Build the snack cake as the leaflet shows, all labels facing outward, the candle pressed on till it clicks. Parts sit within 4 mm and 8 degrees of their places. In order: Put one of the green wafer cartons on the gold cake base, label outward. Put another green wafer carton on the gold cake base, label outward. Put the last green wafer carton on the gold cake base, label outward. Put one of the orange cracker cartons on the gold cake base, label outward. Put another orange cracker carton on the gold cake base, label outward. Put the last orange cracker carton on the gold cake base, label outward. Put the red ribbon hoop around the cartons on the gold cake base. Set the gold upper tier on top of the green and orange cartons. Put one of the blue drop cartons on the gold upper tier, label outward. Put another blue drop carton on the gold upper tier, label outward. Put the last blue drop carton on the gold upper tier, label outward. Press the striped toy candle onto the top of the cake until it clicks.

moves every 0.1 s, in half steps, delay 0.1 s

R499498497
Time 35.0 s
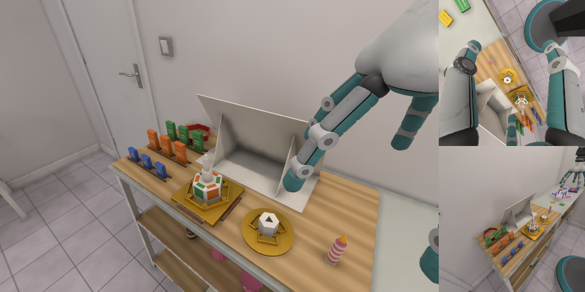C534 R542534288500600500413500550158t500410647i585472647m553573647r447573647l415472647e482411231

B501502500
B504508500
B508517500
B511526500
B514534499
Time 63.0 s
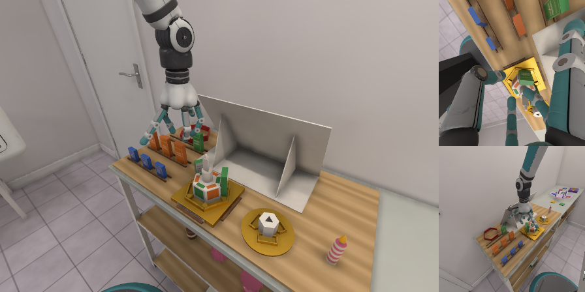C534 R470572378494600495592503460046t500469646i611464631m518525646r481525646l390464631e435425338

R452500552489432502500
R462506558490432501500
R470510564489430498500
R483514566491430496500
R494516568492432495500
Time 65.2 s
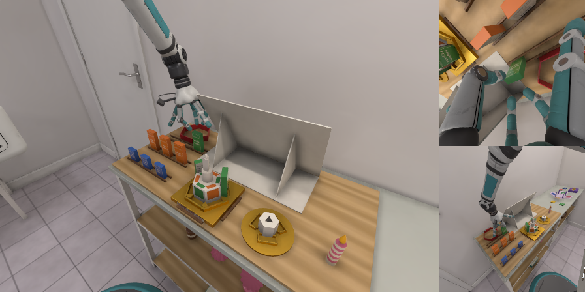C534 R475590424522596484559500580047t500469646i611464631m518525646r481525646l389464631e431456370

hold
hold
R502508497t500503500i501499498m499498500r502498500l498500498
R503522495t500504500m498497500r503497500
R507536493t500504500
R511542491t500504500i503499497m498497500r502497500l498499498
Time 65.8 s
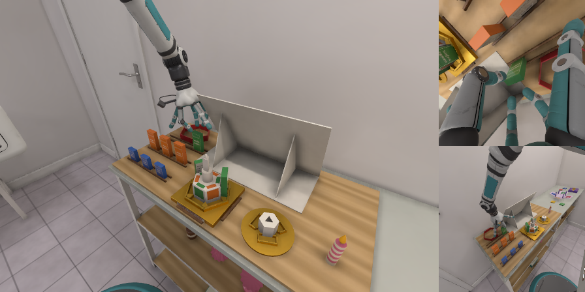C534 R475592424522596484559500580043t500471646i610464632m517524646r483524646l389464631e431458371

R509536489t500504500m498497500r502497500
R507524493t500504500m498497500r502497500
R503512495t500504500m498497500r502497500
Rt500504500m498497500r502497500
Rt500504500m498497500r502497500
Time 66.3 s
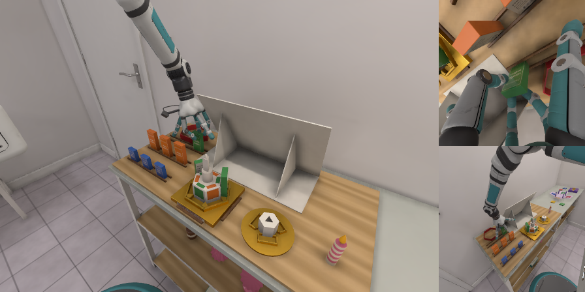C534 R477601423522596483559500580033t500477646i610464632m514520646r486520646l389464631e433464372

Rt500504500m498497500r502496500
Rt500504500m498497500r502496500
Rt500504500m497496500r503496500
Rt500505500r503496500
Rt500501500m500499500r501500500
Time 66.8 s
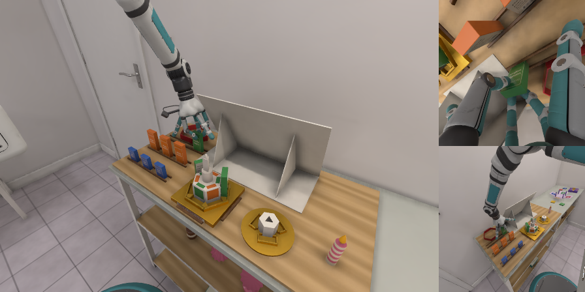C534 R477601423522596484559500580022t500483647i610464632m512516646r488515647l389464631e433464372

Rt500503498i502500498m499498498r502498498l499500499
Rt500506495i500501500m497495496r503495496l502501501
R502490497t500509495i496501503m496494496r504493496l505502504
R499476497i495501504r503494497l506502505
R490458493i496501503l505501504
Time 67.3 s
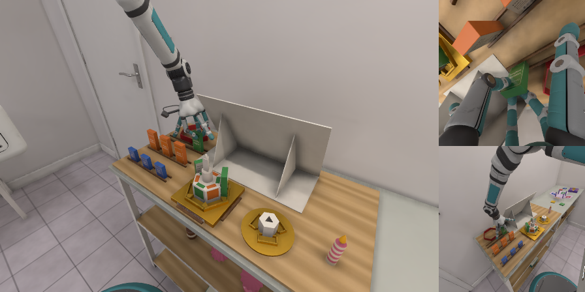C534 R477601422522596484559500580018t500484646i607465634m510514646r490514646l392465633e433463372

R478442486t500507496i498501502
R464428474i499501501r502494497l502500501
R453422459
R451422444501500503500
R457426431i499500501m498494498l503501502
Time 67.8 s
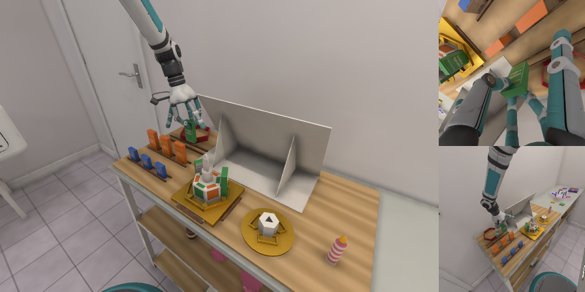C534 R471587419523596484559499580017t500485646i601468639m510514645r490514646l400467640e428447366

R471432416501500503500
R485442406502500504500r502494497l504502502
R501454400
R514466395501500503500
R525478392501502503500m499495497l504501502
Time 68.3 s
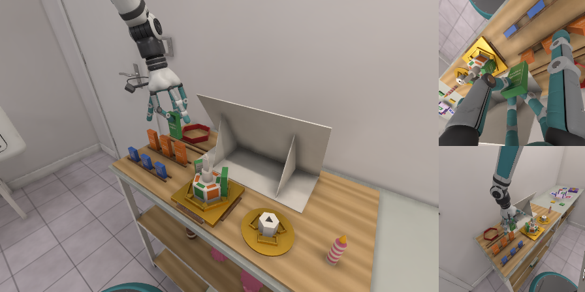C534 R462569397521597486559499581017t500485646i600468640m510514646r490514646l404469642e422426348

R534488393502502504500
R542498396r502493497l505501502
R545508398501500503500
R548520402501500503500
R547530407501500503500
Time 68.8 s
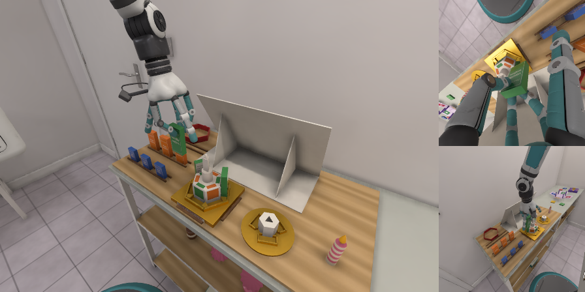C534 R473566366517598488559499580017t500484646i600468640m510514645r490513646l410471645e427418332

R542542418
R537552433500500500500
R522558459
R509558482
R501556498
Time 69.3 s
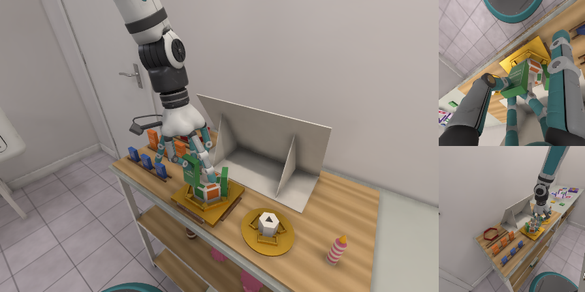C534 R483577347515598489559500580017t500484646i600468640m510514645r490513646l411471645e440424329

R499552504
R499538504
R499524502
Rt500508496m500495498r501493497
R498500499
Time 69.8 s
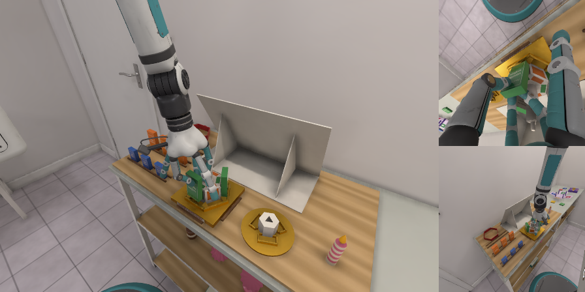C534 R484591347516598488559500580017t500484646i600468640m510514645r490513646l411471645e448433335

hold
hold
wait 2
R500502500502498501500
R501506503
R502508504501496498500
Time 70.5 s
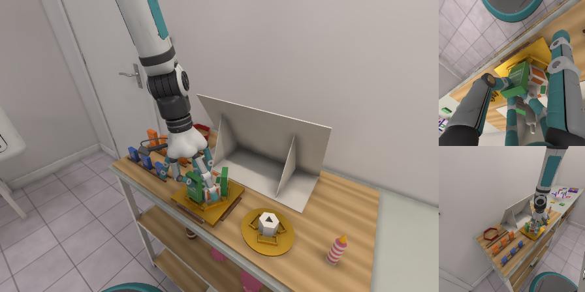C534 R483591347516598489559500581017t500484646i600468640m510514645r490513646l411471645e449433336

R502508504
R504506501501498498500
R505506496
R504506493
R504506493
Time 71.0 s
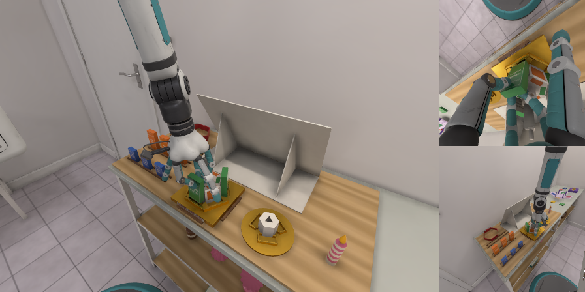C534 R485594348517598490557499582017t500484646i600468640m510514645r490513646l411471645e450435337

R501506498497500498500
R495508504493500496500
R491510506490500493500
R493508507490500493500
R494504506493500496500
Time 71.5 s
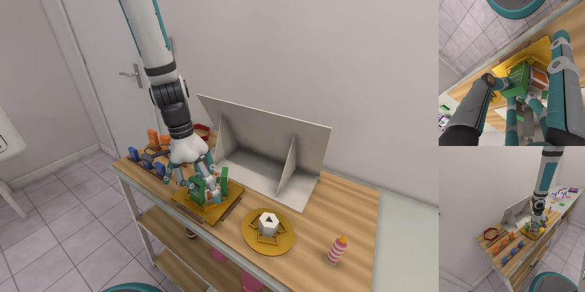C534 R485597348520597485557501582017t500484646i600468640m510514645r490513646l411471645e451438340

hold
hold
Rt500509495m501495499r501493497
hold
hold
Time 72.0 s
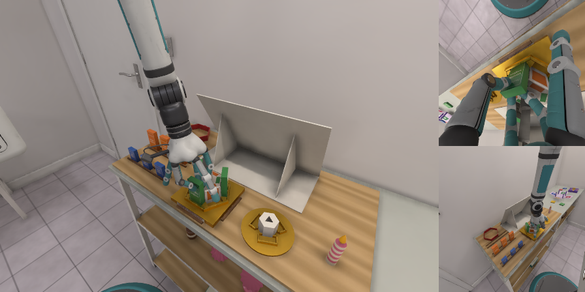C534 R484597349521596482557502582017t500484646i600468640m510514645r490513646l411471645e450439342

hold
R498500499
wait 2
R498496499t500504498m500497499r500497499
R498492499t500500501m500499500r501500500
Rt500499500m500501500r500501500
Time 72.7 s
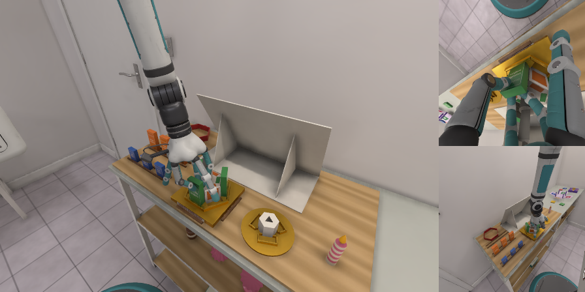C534 R484597349521596482557502582018t500484646i600468640m510514646r490513646l411471645e450439342

Rm501501500r499501500
Rt500500499
Rt500499499m501501500r499501500
Rt500495500i501500499m503504500r496504500l498500499
R498496499t500490500i507498495m505507500r494509500l489496494
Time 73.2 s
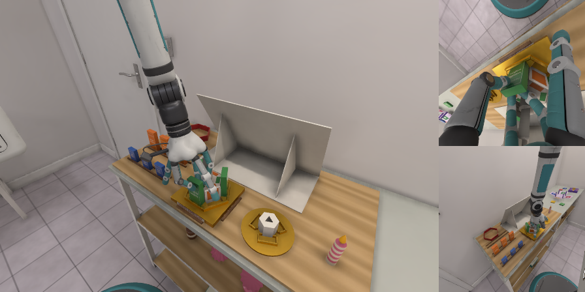C534 R484597349521596482557502582021t500482646i600468640m511515646r489515646l411471645e449438342

R498486499t500489500i508497494m507509500r492512500l484495491
R499474497t500492500i508497494r495507500l485495490
R499454494i505498496r498503500l488496491
R495432497i504499496m501502501l492498493
R483416508504500505500i504499496l495499495
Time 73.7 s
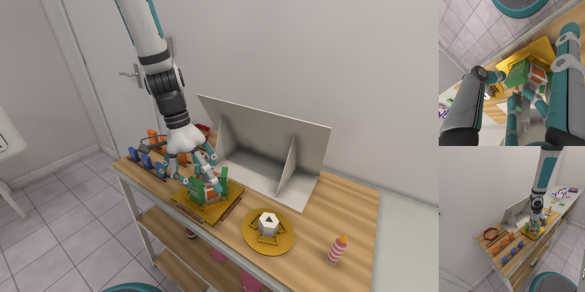C534 R484589349522596482557502582046t500469646i608465633m518525646r481525646l391464633e446434340

R472414525506500509500i504499496l497499497
R465436553508502510500
R459464581509502511500
R461490596508502513500
R466510600509500511500
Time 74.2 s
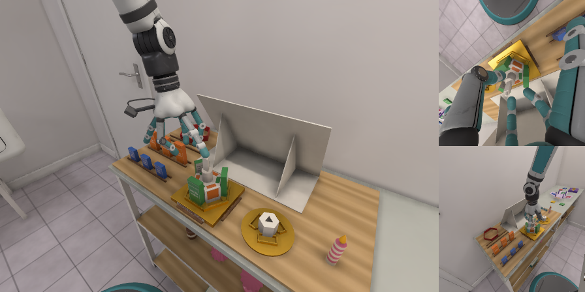C534 R476573360515598488558501582046t500469646i612464629m518525647r481525646l387463629e432421334

R470526597509500511500
R471536596509502511500
R471544591511502512500
R474550586509500511500
R478548574509500508500
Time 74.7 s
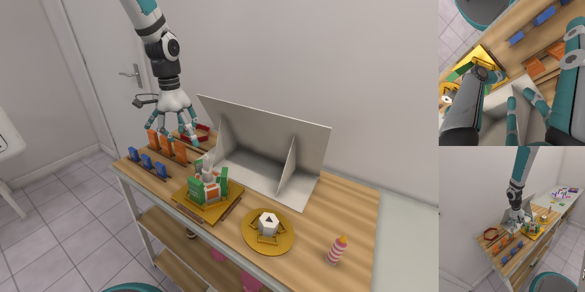C534 R466581390503600497559501581046t500469646i612464629m518525647r481525646l387463629e433430347

R480542559
R486530539503500502500
R492518523
R496508509
hold
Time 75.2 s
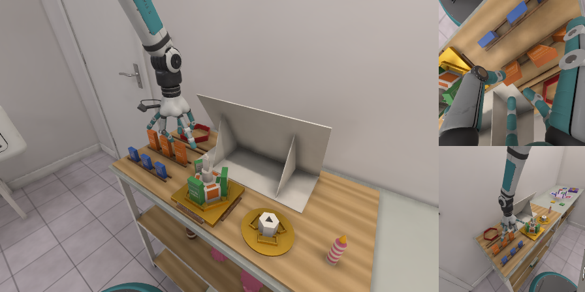C534 R461590403500600499559500581046t500469646i612464629m518525647r481525646l387463629e433440358

hold
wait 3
R502498497
hold
hold
hold
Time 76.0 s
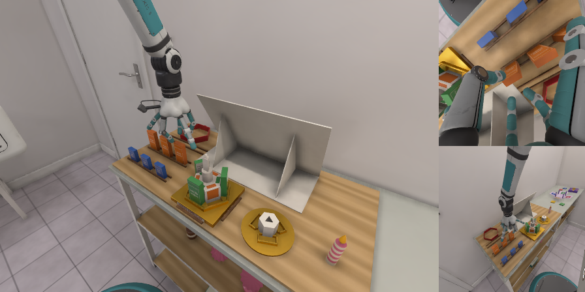C534 R461590403500600500559500581046t500469646i612464629m518525647r481525646l387463629e434440358

R502508497t500503500m498496499r502498500
R502520497t500505500m497495499r503497500
R501534498m497496500
R501542498t500505500m497497500r502497500
R499538497t500504500m497497500r502497500
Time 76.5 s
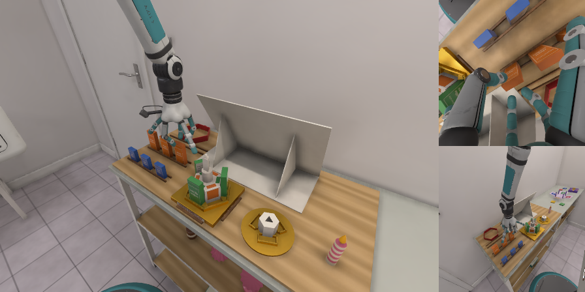C534 R462596403500600500559500581038t500474646i612464629m515521646r484522646l387463629e435444360

R499526497t500505500m497496500r502497500
Rt500505500m498496500r502497500
R501500498t500505500m498496500r502497500
Rt500505500m497496500r502497500
Rt500505500m497496500r503497500
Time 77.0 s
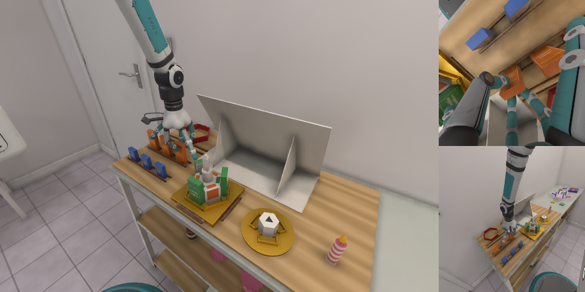C534 R462601403500600500559500581025t500481646i612464629m512516647r487518646l387463629e437448362

Rt500505500m497496500r503497500
Rt500499500m500499500r503496501
Rm500500499r502496500
Rt500505498m498496498r500498499l501500501
Rt500510496i497501503m496494497r501497497l504501504
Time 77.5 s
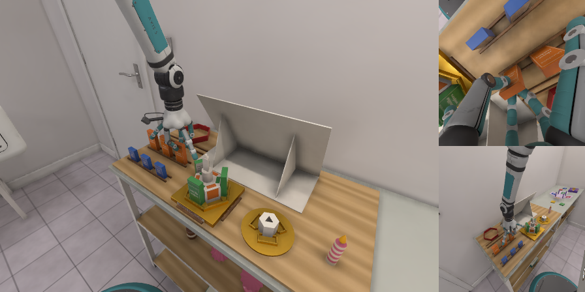C534 R462601403500600500559500581020t500482647i612464629m510514647r490514647l387463629e437448362

R499498497t500512494i494502505m495492496r503496496l506502505
R499488497t500510495i494502505r504495496l506502505
R501476496i494502505m496491496l506502505
R504454493500498500500i494502505r502494497l506502505
R508436484502494501500i494502504m496491495l506502505
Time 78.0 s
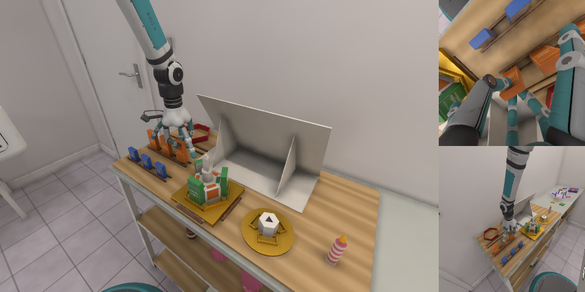C534 R462598403500600500559500581017t500485646i606466634m509514647r491515646l394465635e436446361

R517420470502484501500i494502504r501495498l506502504
R527410455501474503500i493502504l505502503
R535408444501466503500i493502504
R539412437501460503500i493502504m497491496l505502503
R542418432501460503500i494502503l505502503
